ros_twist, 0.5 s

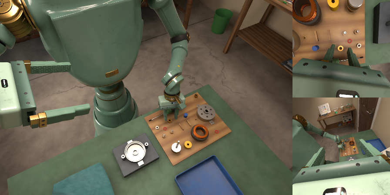R 415 -146 535, -3 91 -41, 100 2 -3, 110. L 371 179 59, 28 -10 -95, -32 -95 0, 40. Base. Camera 683 -125 820, -50 27 -82, 48 88 0

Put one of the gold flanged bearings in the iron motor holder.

right_twist: {linear: {x: 0.000, y: 0.000, z: 0.000}, angular: {x: 0.00, y: 0.00, z: 0.00}}
right_gripper: {position: 0.110}
left_twist: {linear: {x: 0.000, y: 0.000, z: -0.042}, angular: {x: 0.01, y: 0.00, z: 0.00}}
left_gripper: {position: 0.040}
cmd_vel: {linear: {x: 0.000, y: 0.000}, angular: {z: 0.000}}
